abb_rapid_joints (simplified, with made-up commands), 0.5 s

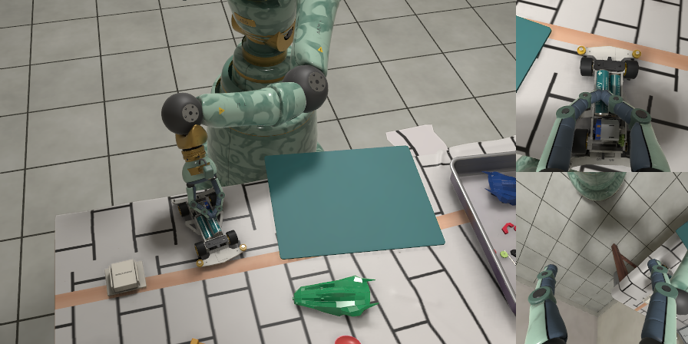R joints 139 16 -92 91 127 -97 -13, 357 21 1006, 0 0 -100, 0 100 0, 83, tips 0 -50 96, 0 49 97. L joints 71 30 -45 74 14 -102 167, 571 291 789, 32 56 -76, 86 -50 0, 0, tips 0 4 96, 0 -4 97. Torso joints 205. Camera 955 650 1534, -52 -36 -77, -59 81 2
T_ROB_R: MoveAbsJ [138.9,15.6,-92.2,91.3,127.0,-97.1,-12.8], v10, fine, tool0;
T_ROB_R: g_MoveTo 83.2;
T_ROB_R: Set_thumb [0.0,-49.5,96.5];
T_ROB_R: Set_index [0.0,49.0,96.9];
T_ROB_L: MoveAbsJ [70.7,30.3,-44.8,73.9,14.5,-101.5,166.7], v10, fine, tool0;
T_ROB_L: g_MoveTo 0.0;
T_ROB_L: Set_thumb [0.0,3.7,96.1];
T_ROB_L: Set_index [0.0,-3.6,97.0];
Set_torso [204.9];

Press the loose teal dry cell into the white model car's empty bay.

T_ROB_R: MoveAbsJ [138.9,15.5,-92.3,91.0,127.0,-97.1,-12.9], v10, fine, tool0;
T_ROB_L: MoveAbsJ [68.5,29.1,-42.8,72.4,12.1,-99.8,166.0], v30, fine, tool0;
T_ROB_L: g_MoveTo 0.1;
T_ROB_L: Set_thumb [0.0,-3.1,92.5];
T_ROB_L: Set_index [0.0,7.6,90.8];
